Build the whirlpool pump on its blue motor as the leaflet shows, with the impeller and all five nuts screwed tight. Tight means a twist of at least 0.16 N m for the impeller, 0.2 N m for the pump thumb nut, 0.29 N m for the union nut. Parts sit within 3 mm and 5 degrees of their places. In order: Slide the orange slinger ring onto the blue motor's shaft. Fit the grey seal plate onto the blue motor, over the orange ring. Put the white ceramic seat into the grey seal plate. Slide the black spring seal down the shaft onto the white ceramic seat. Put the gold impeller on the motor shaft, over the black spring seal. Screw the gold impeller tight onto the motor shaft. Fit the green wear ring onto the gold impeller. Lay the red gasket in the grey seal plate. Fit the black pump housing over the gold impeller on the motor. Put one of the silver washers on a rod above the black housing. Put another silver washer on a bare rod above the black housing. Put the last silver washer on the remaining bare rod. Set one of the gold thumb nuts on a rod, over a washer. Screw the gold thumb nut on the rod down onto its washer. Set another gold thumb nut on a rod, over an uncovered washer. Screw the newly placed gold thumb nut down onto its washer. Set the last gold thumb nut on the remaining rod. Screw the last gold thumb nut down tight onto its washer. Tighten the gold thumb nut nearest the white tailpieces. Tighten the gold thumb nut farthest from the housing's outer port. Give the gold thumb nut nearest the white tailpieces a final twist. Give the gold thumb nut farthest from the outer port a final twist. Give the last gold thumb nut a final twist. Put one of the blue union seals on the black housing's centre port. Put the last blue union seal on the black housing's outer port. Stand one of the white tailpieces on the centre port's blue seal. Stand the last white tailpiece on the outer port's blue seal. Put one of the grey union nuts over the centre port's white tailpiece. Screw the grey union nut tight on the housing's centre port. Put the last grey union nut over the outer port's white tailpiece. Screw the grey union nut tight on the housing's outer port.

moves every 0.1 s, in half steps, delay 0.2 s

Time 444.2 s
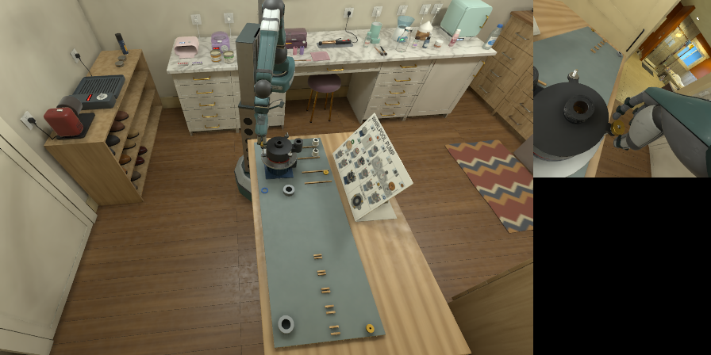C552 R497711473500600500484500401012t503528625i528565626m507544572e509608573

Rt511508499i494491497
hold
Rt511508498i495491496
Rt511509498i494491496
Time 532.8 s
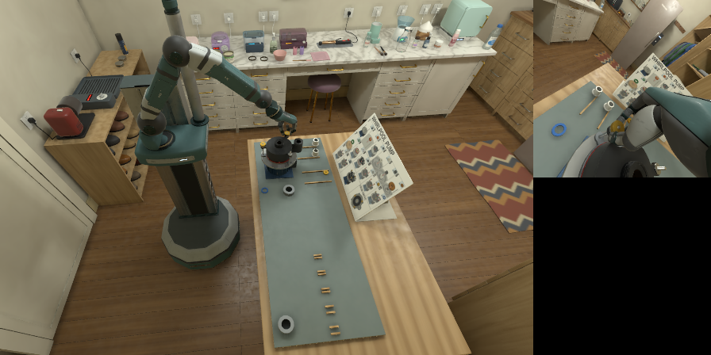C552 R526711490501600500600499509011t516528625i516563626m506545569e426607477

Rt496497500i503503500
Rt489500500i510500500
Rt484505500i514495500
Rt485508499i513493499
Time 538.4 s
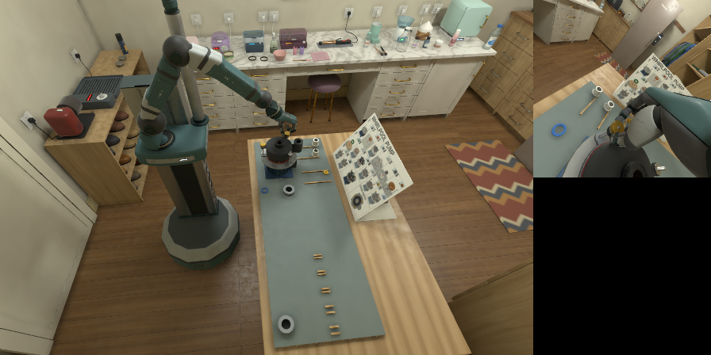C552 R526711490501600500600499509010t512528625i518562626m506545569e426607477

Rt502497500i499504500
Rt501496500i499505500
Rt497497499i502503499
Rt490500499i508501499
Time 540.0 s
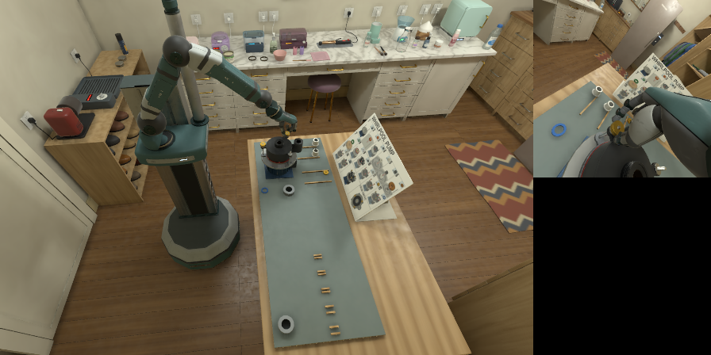C552 R526711490501600500600499509005t504532625i526559625m506545569e426607477

Ri495489496
Rt510514496
hold
Rt503498499i498503500
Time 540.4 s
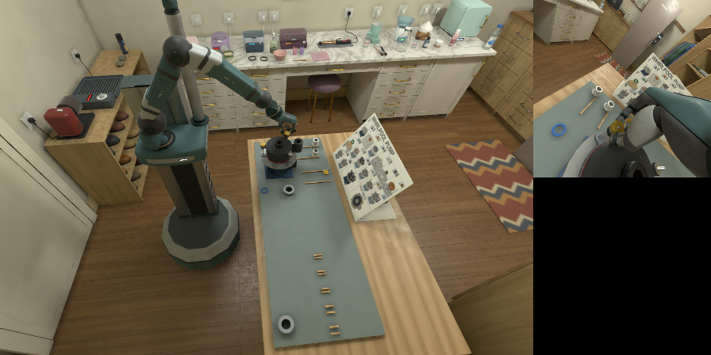C552 R526711490501600500600499509011t513528625i517563626m506545569e426607477

Rt502495499i498505500
Rt500496500i500505500
Rt494498500i506502500
Rt486502500i512498500
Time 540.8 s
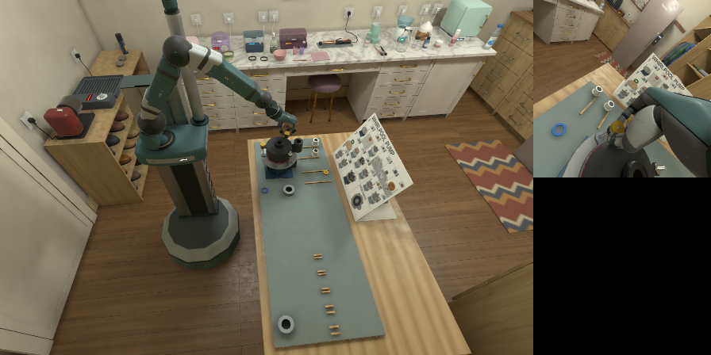C552 R526711490501600500600499509015t517525624i515566625m506545569e426607477

Rt484507500i515494500
Rt488508500i510492500
Rt498510500i502491499
Rt506512499i495488497
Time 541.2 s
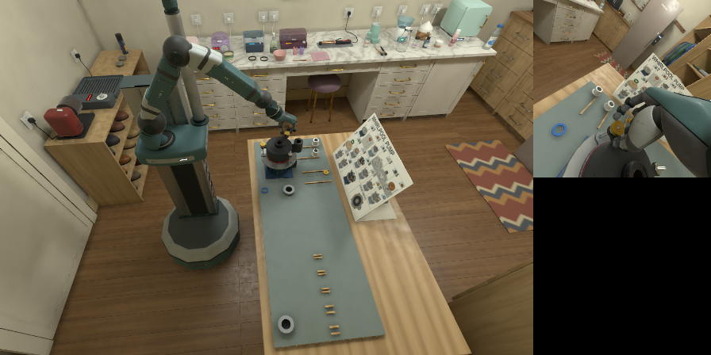C552 R526711490501600500600499509012t502528625i529564626m506545569e426607477

Rt510513498i493487496
Rt511508499i494491497
Rt512507499
Ri494492497
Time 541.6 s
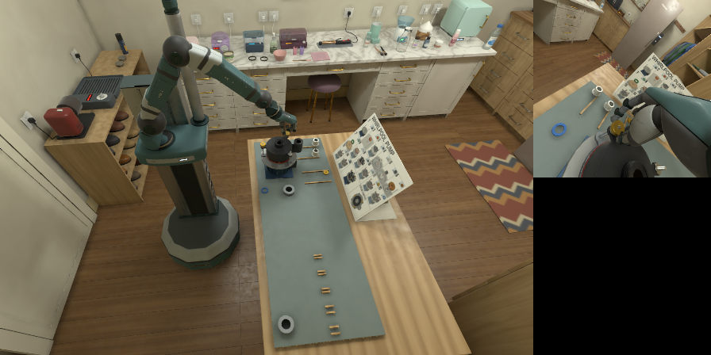C552 R526711490501600500600499509002t501534624i528557625m506545569e426607477

Rt512509498i494491496
Rt512510497i494491496
Rt512511496i494490495
Rt512512496i495489496
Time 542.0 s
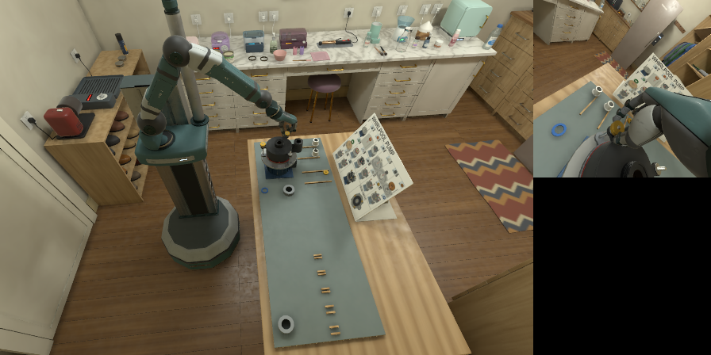C552 R526711490501600500600499509007t505531625i525560626m506545569e426607477

Rt510514496i496488496
Rt508514496
Rt503499500i498501500
Rt502496500i499504500
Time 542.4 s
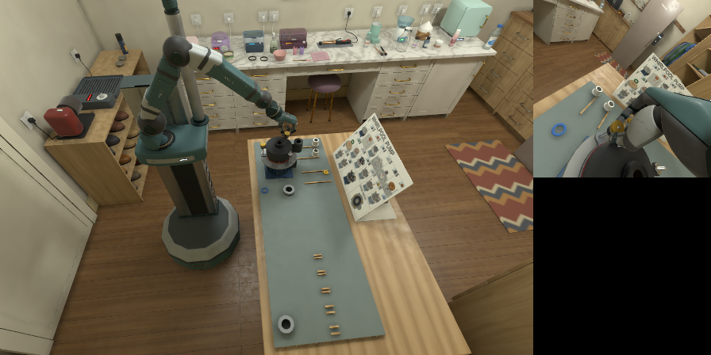C552 R526711490501600500600499509011t514528625i517563626m506545569e426607477

Rt501496500i499505500
Rt496497500i503503500
Rt489501500i510500500
Rt485505500i515495500
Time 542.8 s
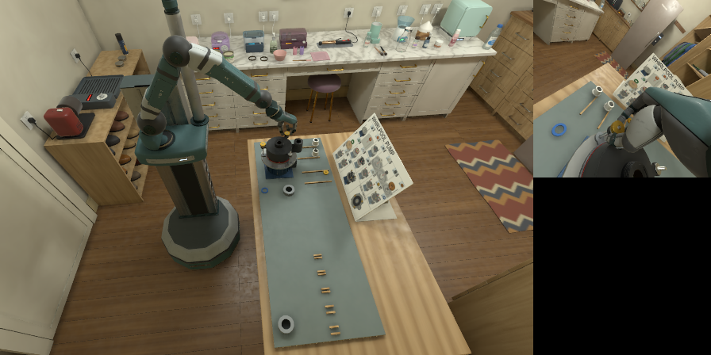C552 R526711490501600500600499509016t517525625i515567626m506545569e426607477

Rt486507499i513493499
Rt494509499i506492499
Rt503511499i498490498
Rt509513499i493487497
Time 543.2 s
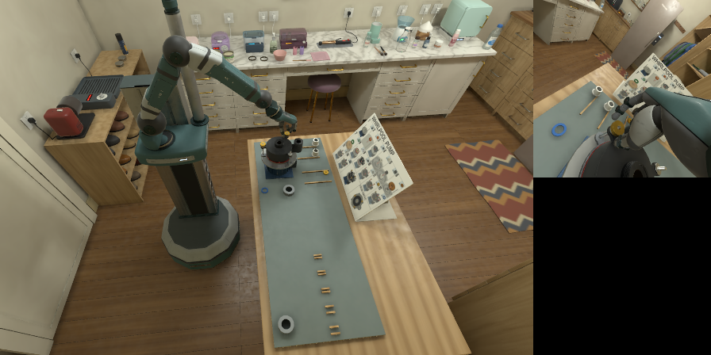C552 R526711490501600500600499509009t500529624i531562625m506545569e426607477

Rt512509500
Rt511508499
Rt512508499i495492497
Rt512509498i494492496
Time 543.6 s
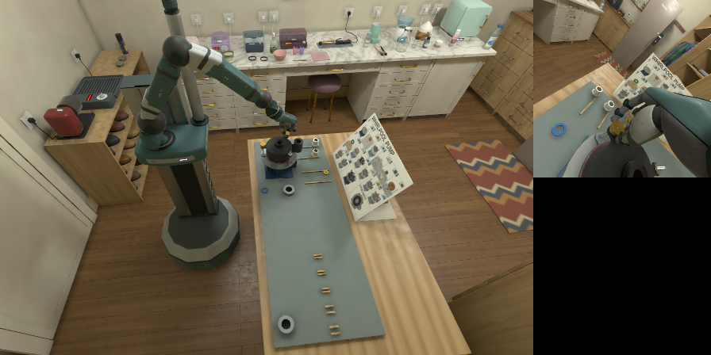C552 R526711490501600500600499509002t502534625i528557625m506545569e426607477

Rt512509497i493491496
Rt512511497i493491496
Rt512512496i494490496
Rt511513496i495489496
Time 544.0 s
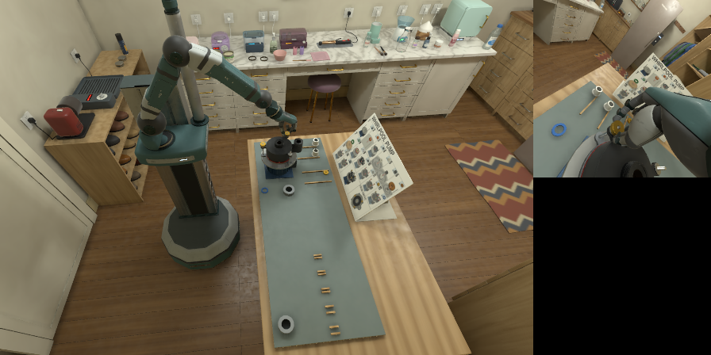C552 R526711490501600500600499509008t507530625i524561626m506545569e426607477

Rt510514496
Rt505500500i497501500
Rt503498499i499503500
Rt502496499i499505500
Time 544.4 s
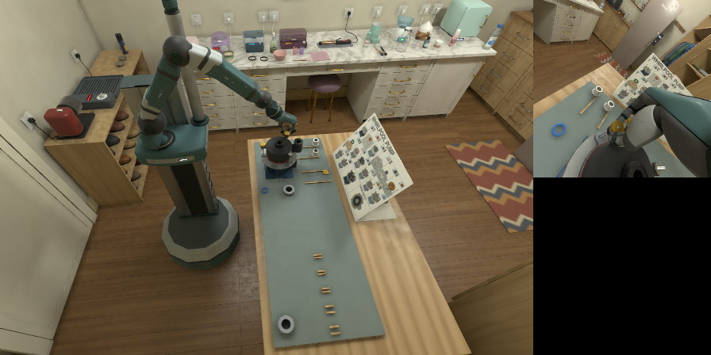C552 R526711490501600500600499509011t515528625i516563626m506545569e426607477

Rt499497499i501503499
Rt491499500i507501500
Rt485503500i513497500
Rt484507500i514494500
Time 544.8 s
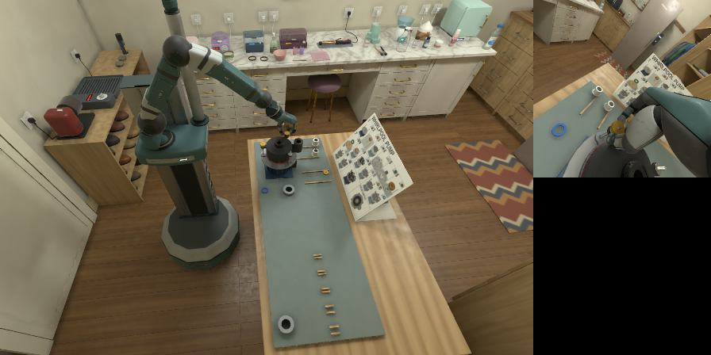C552 R526711490501600500600499509017t516525624i516567625m506545569e426607477

Rt491508500i509492500
Rt500510500i501491499
Rt507512499i494488497
Rt510513498i493487496
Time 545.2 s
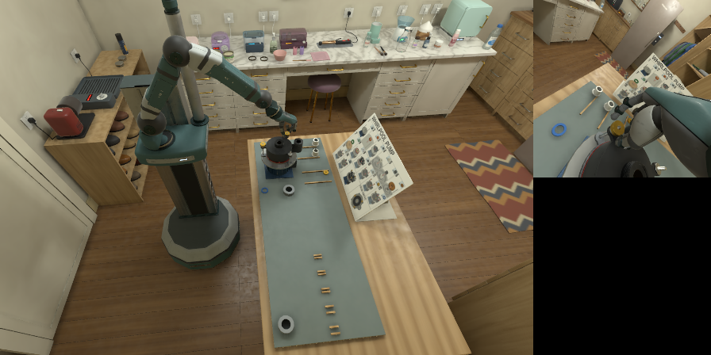C552 R526711490501600500600499509007t500531624i531561626m506545569e426607477

R500500500t511508499i494491497
hold
Rt512508498i494492496
Rt512509498i494491496
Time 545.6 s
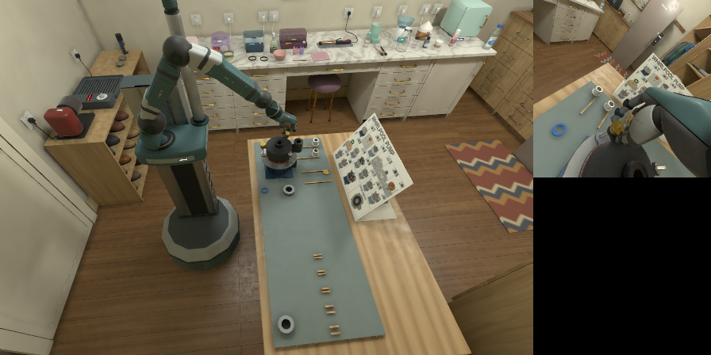C552 R526711490501600500600499509003t503533624i528558626m506545569e426607477

Rt512510497i493491496
Rt512511497i494490496
Rt512513496i495489496
Ri497488496
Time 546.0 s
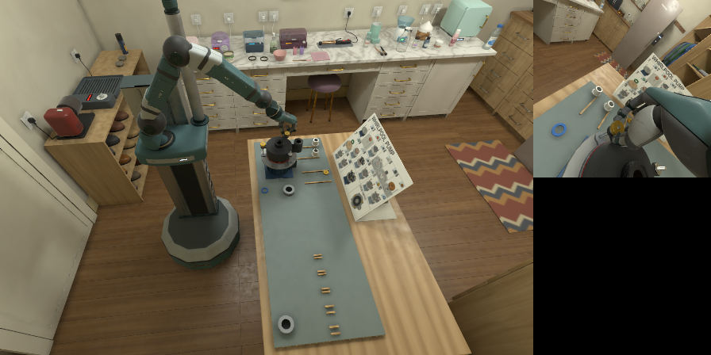C552 R526711490501600500600499509008t507530625i523561626m506545569e426607477

hold
Rt503499499i498502500
Rt502496499i499505500
Rt501496500
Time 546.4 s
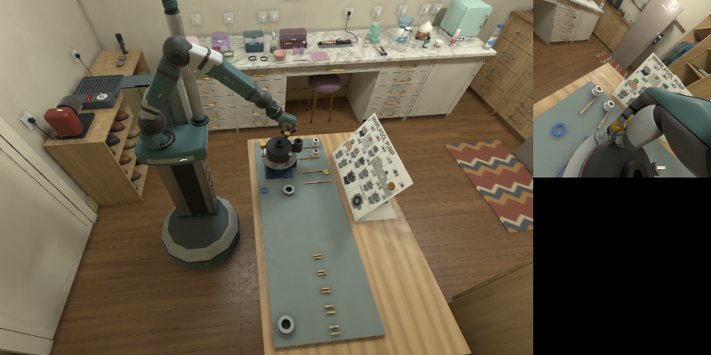C552 R526711490501600500600499509011t516528625i516563626m506545569e426607477

Rt495497500i505503500
Rt488501500i511499500
Rt484506500i515495500
Rt487508500i511492500
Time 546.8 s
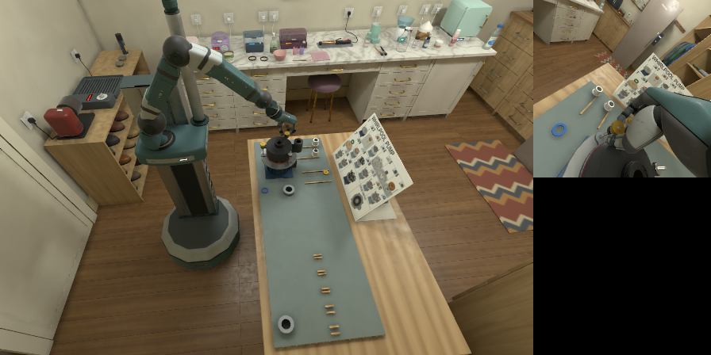C552 R526711490501600500600499509017t514524624i518568626m506545569e426607477

Rt496509500i504491499
Rt504512499i496489497
Rt510513498i493487496
Rt511509499i494491497
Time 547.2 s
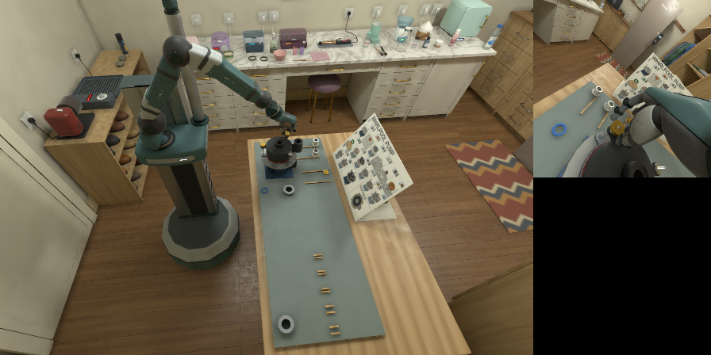C552 R526711490501600500600499509007t500531625i531560626m506545569e426607477

R500500500
Rt511508499i494491497
Rt512509498i494491496
Rt512510497i493491496
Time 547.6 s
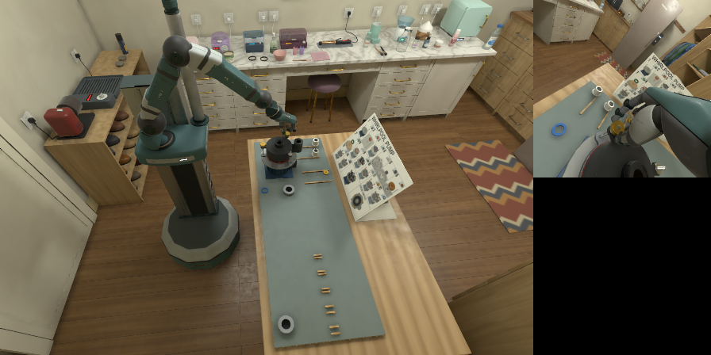C552 R526711490501600500600499509004t503533625i527558625m506545569e426607477

Rt513511496
Rt512512496i495489496
Rt511513496i496488496
hold
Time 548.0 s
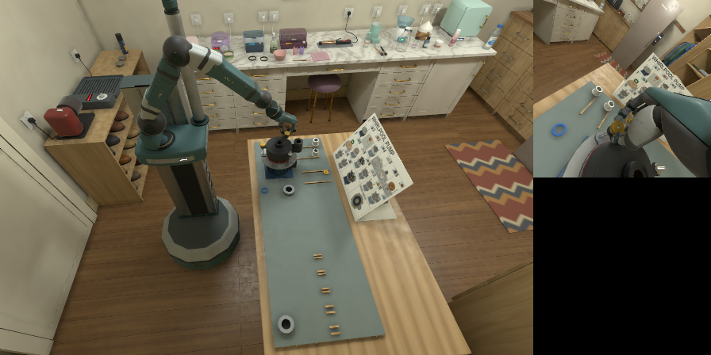C552 R526711490501600500600499509010t510529625i521562626m506545569e426607477

Rt504500500i497501500
Rt502497500i498504500
Rt502496500i499505500
Rt497497499i502503499
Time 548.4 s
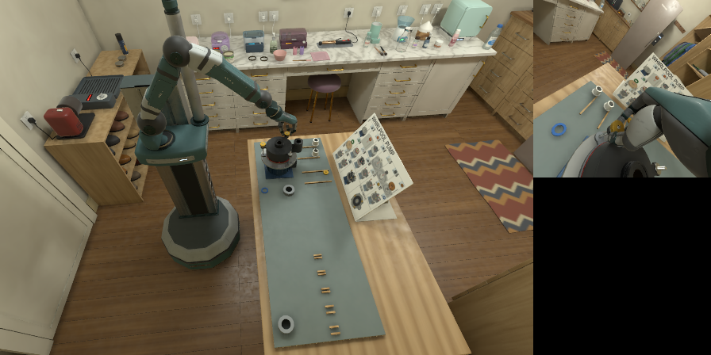C552 R526711490501600500600499509012t516527625i515564626m506545569e426607477

Rt490499499i508501499
Rt485504500i514496500
Rt485507500i514493500
Rt492509500i508492500
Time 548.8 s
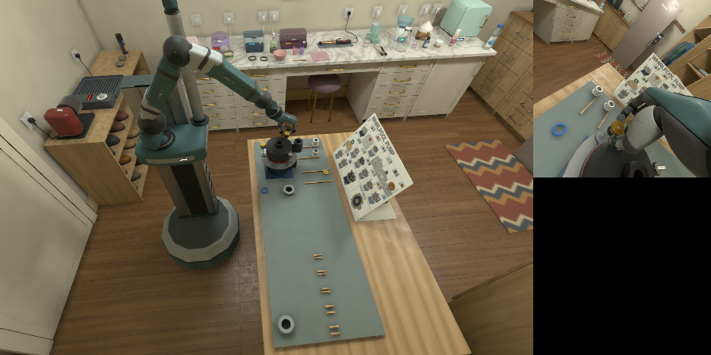C552 R526711490501600500600499509017t511524624i520567625m506545569e426607477

Rt501511499i499490498
Rt509513499i494487497
Rt510512498i493488496
Rt511508499i494491497
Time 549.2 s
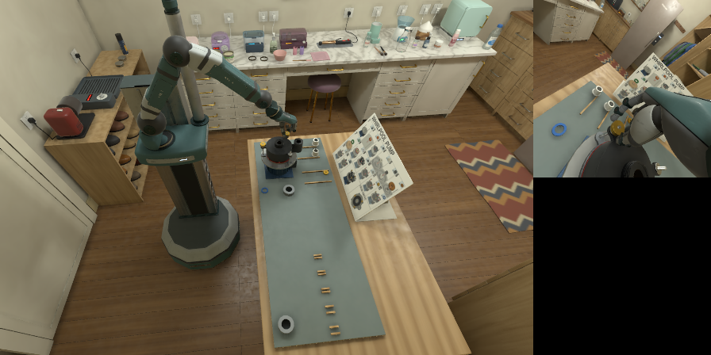C552 R526711490501600500600499509003t501534624i530558625m506545569e426607477

Rt512507499i494492497
Rt512508498i494492496
Rt512509497i494491496
Rt512510497i494490496
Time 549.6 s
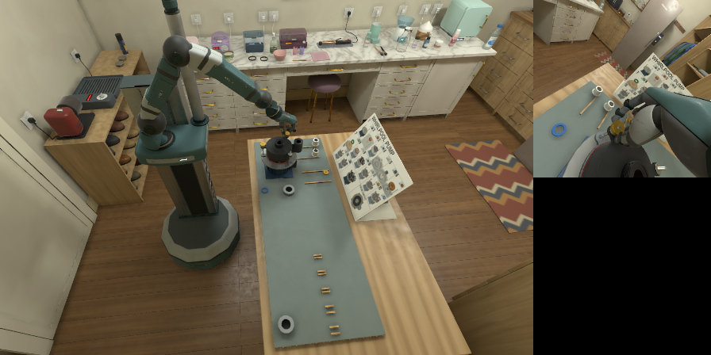C552 R526711490501600500600499509005t504532625i526559626m506545569e426607477

Rt512511496i494490496
Rt512513496i495489496
hold
Rt508514496i499487496
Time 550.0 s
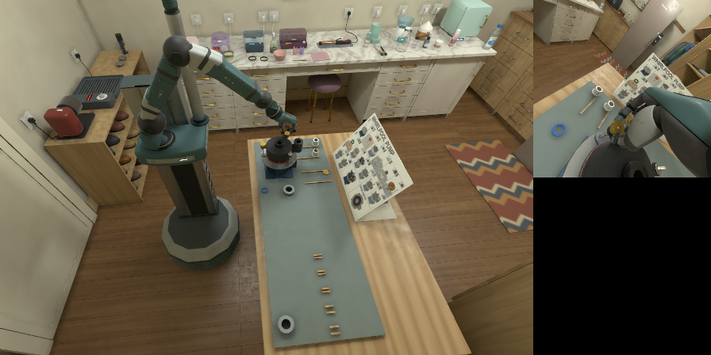C552 R526711490501600500600499509010t511529625i519562626m506545569e426607477

Rt503498500i498503500
Rt502495500i499505500
Rt499496500
Rt493498500i506502500
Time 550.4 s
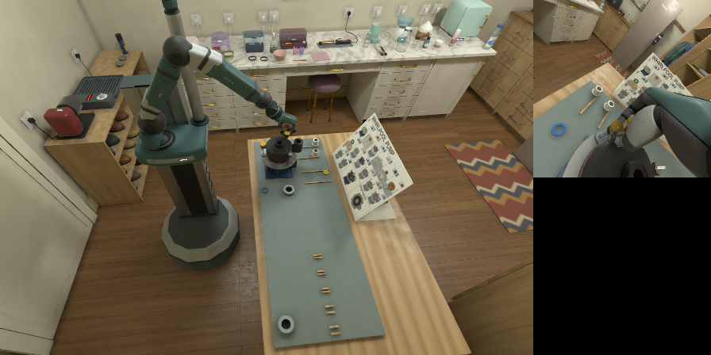C552 R526711490501600500600499509013t517527625i515564626m506545569e426607477

Rt486502500i512498500
Rt484506500i515494500
Rt489508500i510493500
Rt498510500i502491499
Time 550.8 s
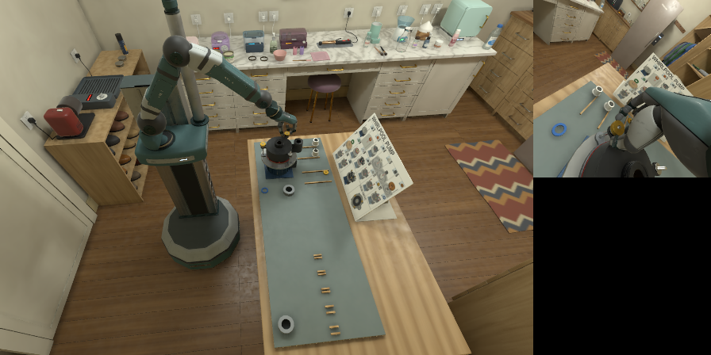C552 R526711490501600500600499509016t507525625i524566626m506545569e426607477

Rt506512499i495488497
Rt510513498i493487496
Rt511508499i494491497
R500500500
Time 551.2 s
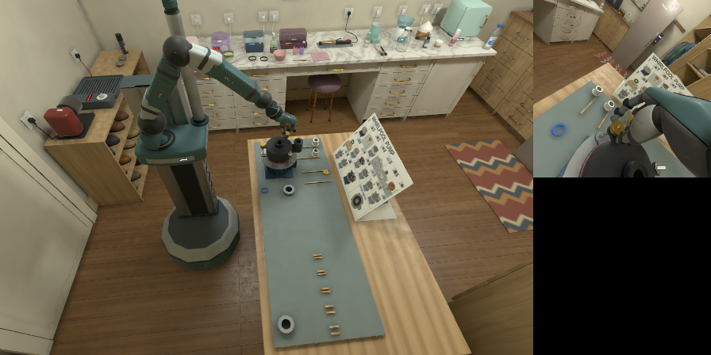C552 R526711490501600500600499509002t501534625i529557625m506545569e426607477

Rt512508498i495491496
Rt512509497i494491496
Rt512510497i493491496
Rt512511497i493490496
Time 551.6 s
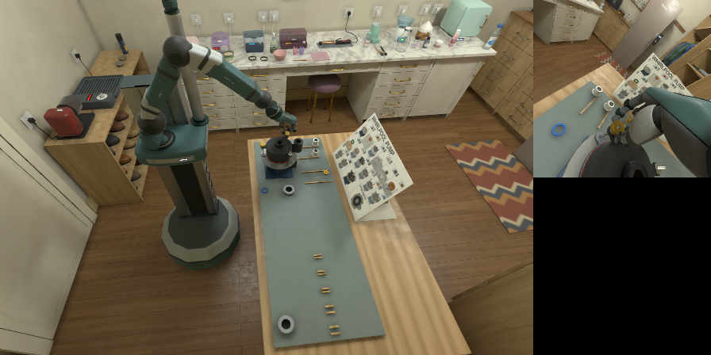C552 R526711490501600500600499509005t505532625i526559626m506545569e426607477

Rt512512496i495489496
Rt510514496i497488496
Rt509514495
Rt503499500i498502500
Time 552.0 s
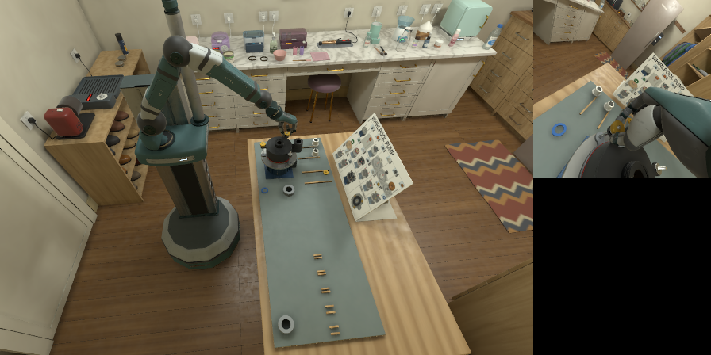C552 R526712490501600500600499509011t513528625i518563626m506545569e426607477

Rt502496500i499504500
Rt501496500i499505500
Rt496497500i503503500
Rt489500500i510500500
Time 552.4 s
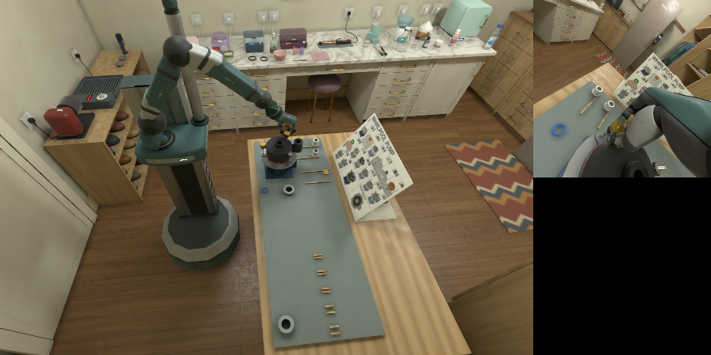C552 R526712490501600500600499509014t517526625i515565626m506545569e426607477

Rt484505500i514495500
Rt485508499i513493499
Rt494509499i506492499
Rt503511499i498490498
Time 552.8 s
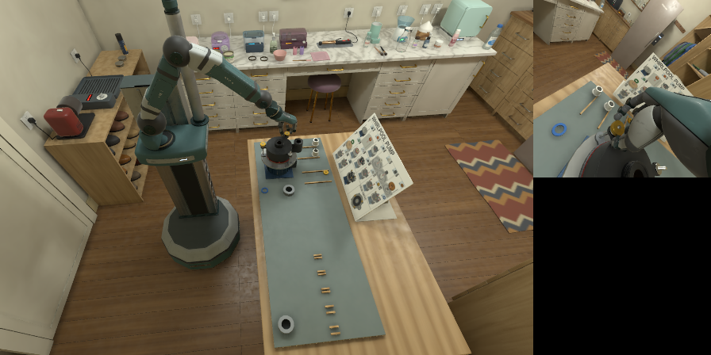C552 R526711490501600500600499509014t504526625i527565626m506545569e426607477

Rt510513499i493487497
Rt512509500
hold
Rt511508499i494492497
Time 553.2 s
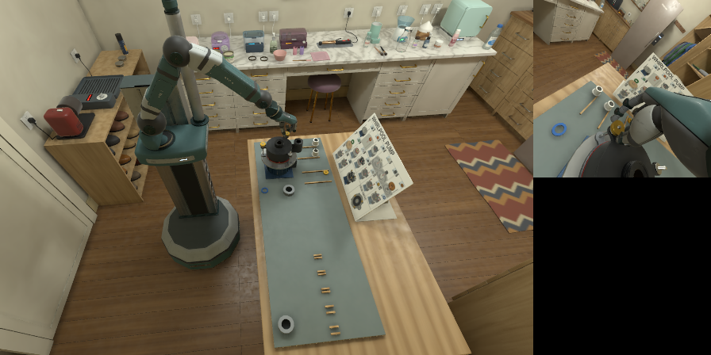C552 R526711490501600500600499509002t502534624i528557625m506545569e426607477

Rt512509498i494491496
Rt512509497i493491496
Rt512510496i494490495
Rt512512496i494489496
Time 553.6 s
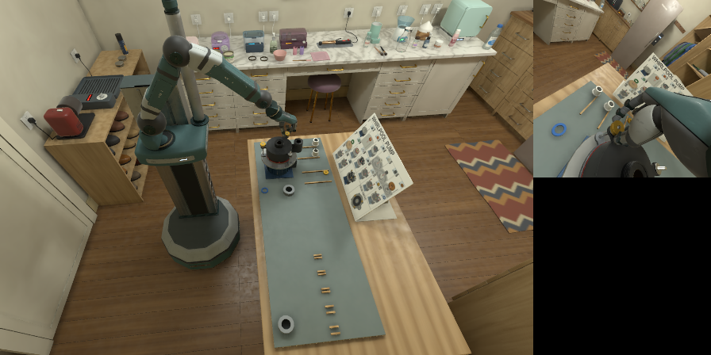C552 R526711490501600500600499509006t505531625i525560626m506545569e426607477

Rt511513496i495488496
Ri497488496
Rt504500500i497501500
Rt502497500i499503500
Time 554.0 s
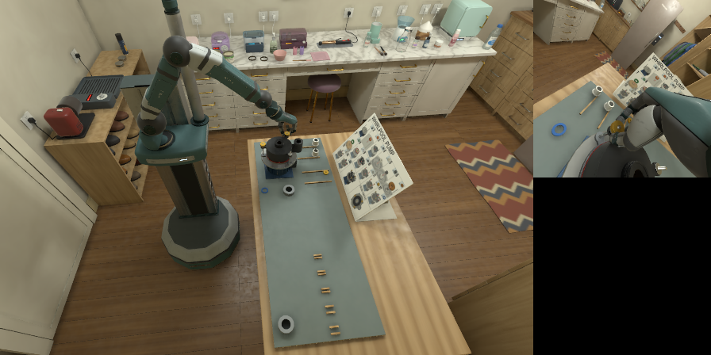C552 R526711490501600500600499509011t514528625i516563626m506545569e426607477

Rt502496500i500505500
Rt499497499i501503499
Rt492499499i507501499
Rt485503500i513497500
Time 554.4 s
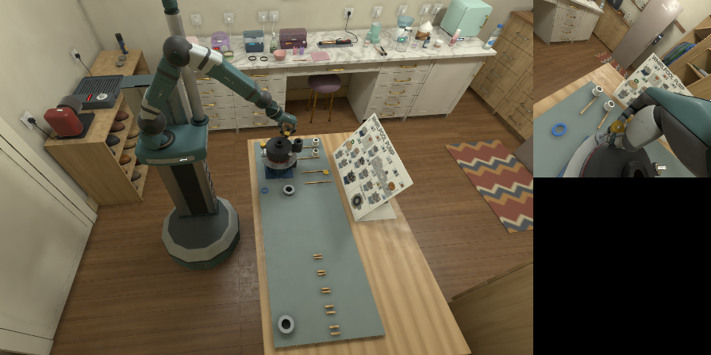C552 R526711490501600500600499509015t517526625i515566626m506545569e426607477

Rt484507500i514494500
Rt490508500i509493500
Rt500510500i501491499
Rt508512499i495488498
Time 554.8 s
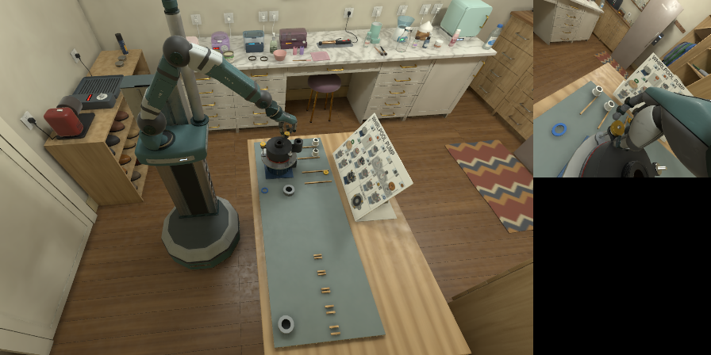C552 R526711490501600500600499509011t501528625i529563625m506545569e426607477

Rt510513498i493487496
Rt511508499i494491497
hold
R500500500
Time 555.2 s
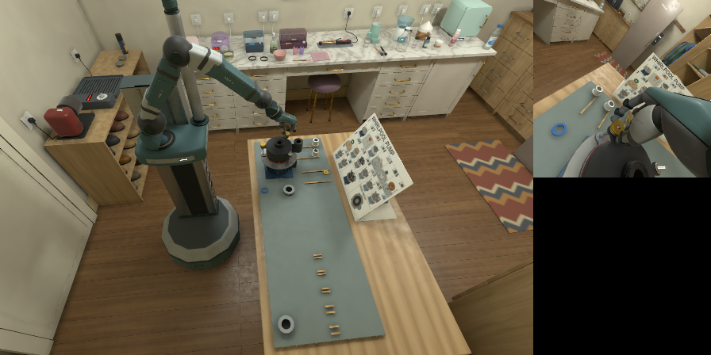C552 R526711490501600500600499509002t502535624i529557625m506545569e426607477

Rt510509499i496491497
hold
Rt511510498i496491496
Ri495491496
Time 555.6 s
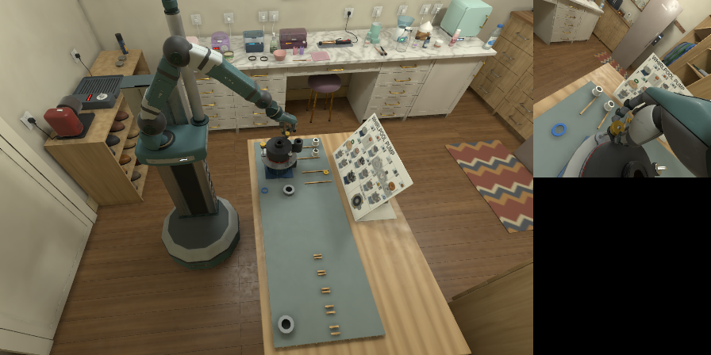C552 R526711490501600500600499509005t504532625i526559626m506545569e426607477

Rt510510497
hold
Rt499499499i501502499
Rt497497500i503504500
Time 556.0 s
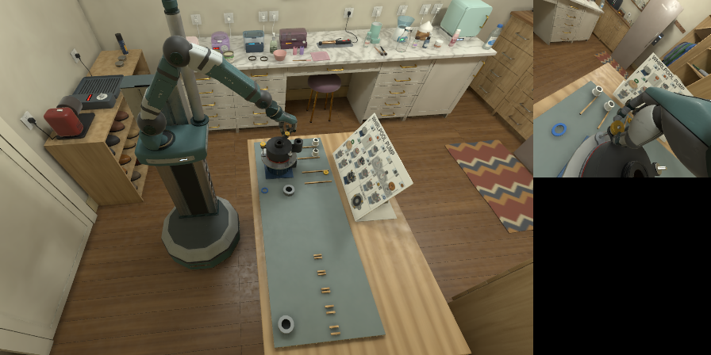C552 R526711490501600500600499509008t507530625i523561626m506545569e426607477

hold
Rt497499500i504501500
Rt496502500i505498500
Rt494504500i505497500
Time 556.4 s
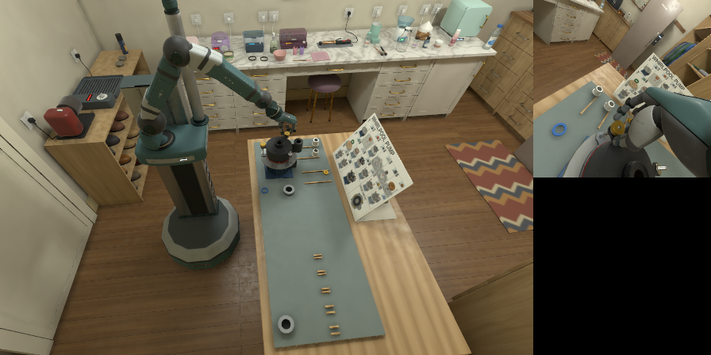C552 R526712490501600500600499509012t505528625i525564626m506545569e426607477

Rt496505500i503496500
Rt500506499i499494499
Rt507510499i495490498
Rt510512498i493487496
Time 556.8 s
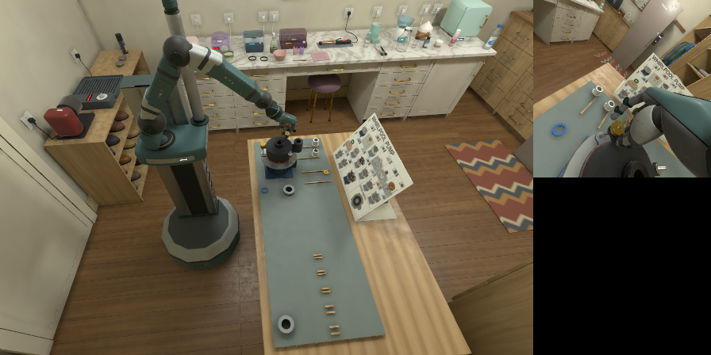C552 R526712490501600500600499509008t499530625i531562626m506545569e426607477

Rt512508500i495491498
hold
hold
hold
